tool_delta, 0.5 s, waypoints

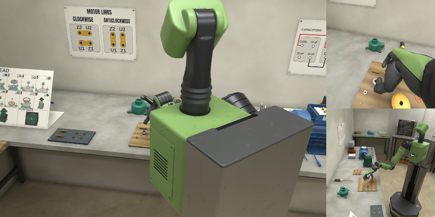R -70 685 1203, -45 89 10, 20 0 98, 21, tips 17 22 107, 17 72 107, 6 44 74, -10 40 66. Base. Camera 767, 1 46 89, 100 -2 0

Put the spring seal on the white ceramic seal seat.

R488500521501499500500t500501500i500500500m500500500r500500499 B500500500
